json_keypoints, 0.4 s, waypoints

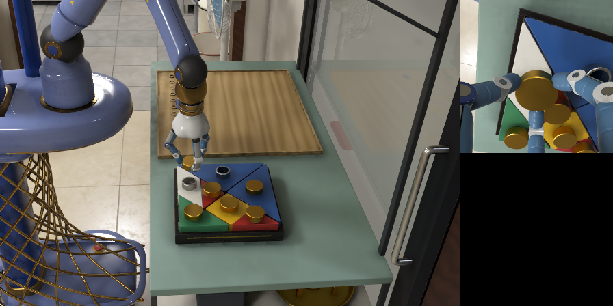R 385 -281 950, 1 1 -100, 96 -27 0, 38, tips 0 -26 146, 24 13 146, -24 14 145. Base. Camera 311 -1436 1796, 12 81 -58, 99 -11 5
{"arm": {"points": [383.9, -281.9, 1070.3, 356.7, -273.0, 950.2, 412.5, -288.5, 950.3], "thumb": [0.0, -26.4, 145.6], "index": [23.6, 13.2, 145.6], "middle": [-23.8, 13.7, 145.4]}, "base": [0.0, 0.0, 0.000]}

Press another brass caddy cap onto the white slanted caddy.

{"arm": {"points": [379.2, -308.6, 1072.3, 358.6, -302.5, 952.2, 400.3, -314.1, 952.3], "thumb": [0.0, -4.1, 135.2], "index": [-5.1, -2.9, 128.7], "middle": [5.5, -2.5, 128.3]}}
